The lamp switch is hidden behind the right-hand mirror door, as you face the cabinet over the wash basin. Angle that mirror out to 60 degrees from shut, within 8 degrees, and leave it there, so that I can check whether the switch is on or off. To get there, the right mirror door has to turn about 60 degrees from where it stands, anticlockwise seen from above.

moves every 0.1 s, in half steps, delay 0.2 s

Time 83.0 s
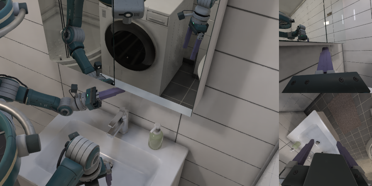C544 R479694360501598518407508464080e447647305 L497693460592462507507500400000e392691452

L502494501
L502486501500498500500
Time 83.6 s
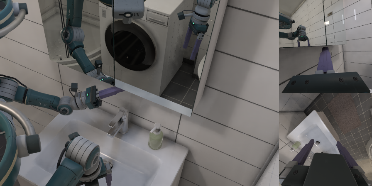C544 R479694360501598518407508464080e447647305 L497690460592463507508500400000e390692452

hold
L499498497
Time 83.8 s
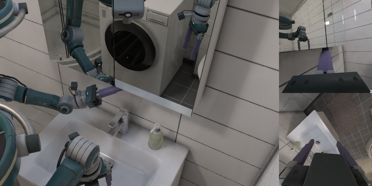C544 R479694360501598518407508464080e447647305 L497689460592463507508500400000e390692453

L495500493
L490500485500502500500
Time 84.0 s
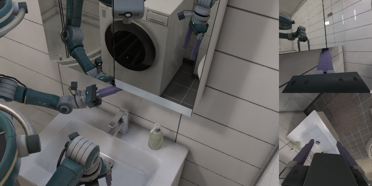C544 R479694360501598518407508464080e447647305 L497689459592463507508500400000e390692453

L485500478500504500500
L484498472500506500500
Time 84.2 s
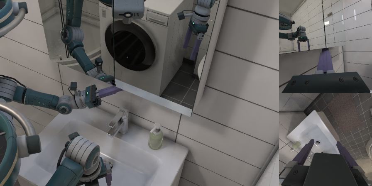C544 R479694360501598518407508464080e447647305 L497689458593463507508500400000e389693452

L481498466500508500500
L480496463500508500500
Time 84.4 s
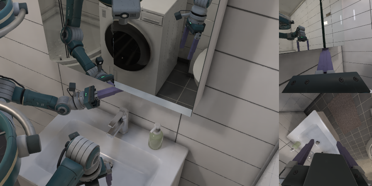C544 R479694360501598518407508464080e447647305 L495689456593463506506500400000e387694452

L481494461499510502500
L479492453500512500500
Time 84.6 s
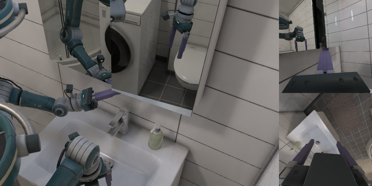C544 R479694360501598518407508464080e447647305 L493689452593464503504500400000e384695452

L480488444500512500500
L480488435500514500500
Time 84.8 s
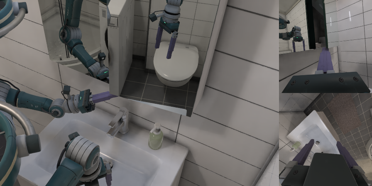C544 R479694360501598518407508464080e447647305 L491688448593464500500500400000e382696452

L480490423499516502500
L482496415501518503500
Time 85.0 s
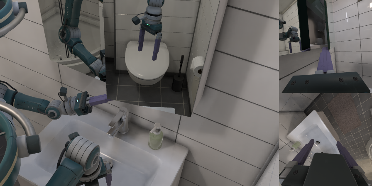C544 R479694360501598518407508464080e447647305 L489687442593464496496500400000e379697451

L487500411501520503500
L493500410502520501500
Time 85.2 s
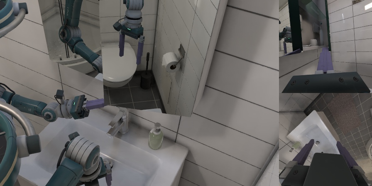C544 R479694360501598518407508464080e447647305 L487686434593465491490499401000e378698450

L498500408502520501500
L504500407501518503500
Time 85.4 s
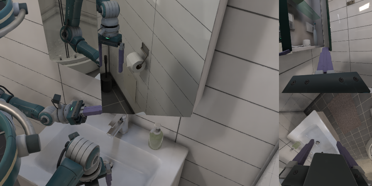C544 R479694360501598518407508464080e447647305 L487687425593466484483500401000e378698449

L511500409501518503500
L517500412501518503500
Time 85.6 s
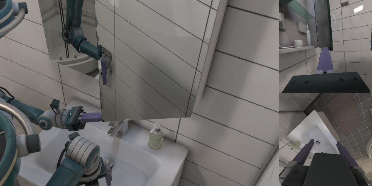C544 R479694360501598518407508464080e447647305 L487686415592467478477500403000e380699446

L523500414501520503500
L525500417501520503500
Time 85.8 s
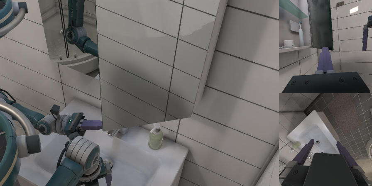C544 R479694360501598518407508464080e447647305 L488686407591467473471500404000e383698444

L523500433501516503500
L519500451501512503500
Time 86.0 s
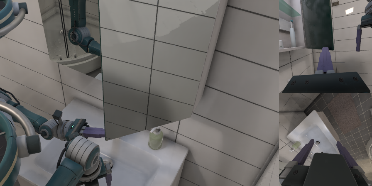C544 R479694360501598518407508464080e447647305 L491686398589468467465500406000e388697442

L514500469
L511500481502506501500
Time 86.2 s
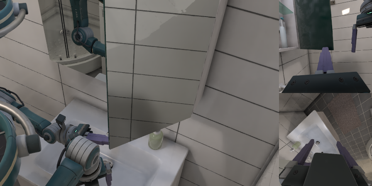C544 R479694360501598518407508464080e447647305 L493686393588469463461500408000e391696440

L506500490
hold
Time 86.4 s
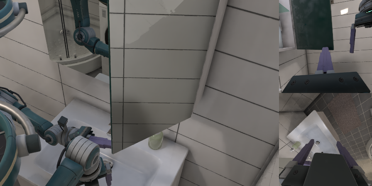C544 R479694360501598518407508464080e447647305 L494686391587469462460500409000e393695439

hold
hold
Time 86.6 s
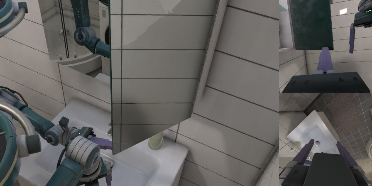C544 R479694360501598518407508464080e447647305 L494686390587469461459500409000e394695439

L500502500
hold
hold
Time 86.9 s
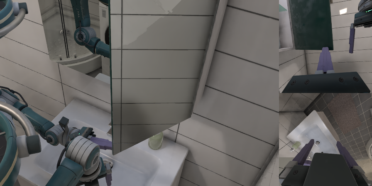C544 R479694360501598518407508464080e447647305 L494686390587469461459500409000e394695439

L489502507500500500540
L476506516500500500540
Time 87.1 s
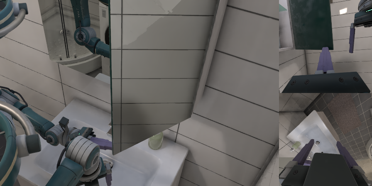C544 R479694360501598518407508464080e447647305 L494687390587469461459500409000e394695439

L461516531500500500540
L450524538500500500540
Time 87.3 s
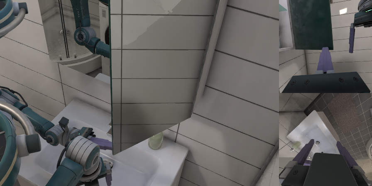C544 R479694360501598518407508464080e447647305 L493687391587470461459500409000e392695441

L443532541500500500540
L444536539498500499540
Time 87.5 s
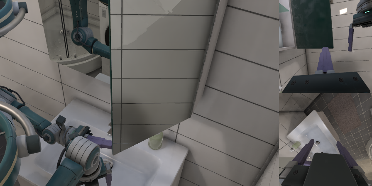C544 R479694360501598518407508464080e447647305 L489688394587470461459500409007e387696445

L454534535498500499540
L465530528500500500540
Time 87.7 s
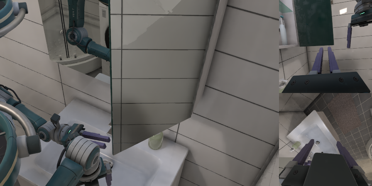C544 R479694360501598518407508464080e447647305 L483692398587470461459500409025e382697448

L480518514500500500540
L493508505501500498533
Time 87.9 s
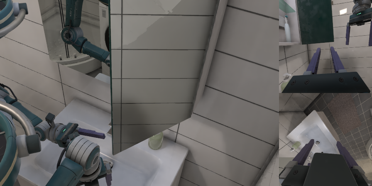C544 R479694360501598518407508464080e447647305 L479695402587470461459499409043e379697451

hold
hold
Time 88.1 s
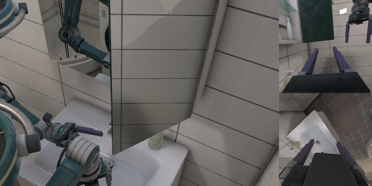C544 R479694360501598518407508464080e447647305 L477697403587470461459500409061e379697452

hold
hold
